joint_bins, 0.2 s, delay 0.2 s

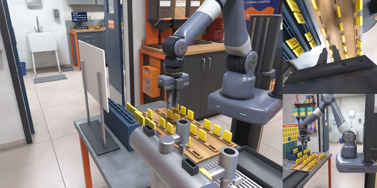R joints 10 32 93 0 55 -84, 483 -71 938, 0 0 -100, -96 26 0, 20. Torso joints 501. Base. Camera 1112 414 1281, -65 -68 -35, -72 69 -1

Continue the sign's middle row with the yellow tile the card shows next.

116 118 154 128 112 140 46 128 128 128 128
